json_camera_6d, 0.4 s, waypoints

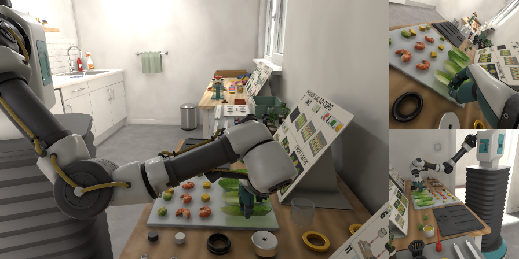R 129 200 611, 3 91 42, 6 -42 91, 0, tips 15 40 124, 24 52 125, 6 53 124, -9 41 58, -21 40 53. Base. Camera 434, -2 -95 -32
{"arm": {"position": [0.129, 0.200, 0.611], "rotation": [-0.998, -0.001, 0.067, 0.061, -0.419, 0.906], "gripper": 0.000, "thumb": [0.015, 0.040, 0.124], "index": [0.024, 0.052, 0.125], "middle": [0.006, 0.053, 0.124], "ring": [-0.009, 0.041, 0.058], "little": [-0.021, 0.040, 0.053]}, "base": [0.000, 0.000, 0.000]}

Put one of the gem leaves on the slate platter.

{"arm": {"position": [0.115, 0.147, 0.665], "rotation": [-0.980, -0.045, 0.196, 0.197, -0.417, 0.887], "gripper": 0.000, "thumb": [0.016, 0.049, 0.120], "index": [0.022, 0.047, 0.123], "middle": [0.005, 0.048, 0.123], "ring": [-0.010, 0.042, 0.056], "little": [-0.021, 0.041, 0.051]}, "base": [0.000, 0.000, 0.000]}
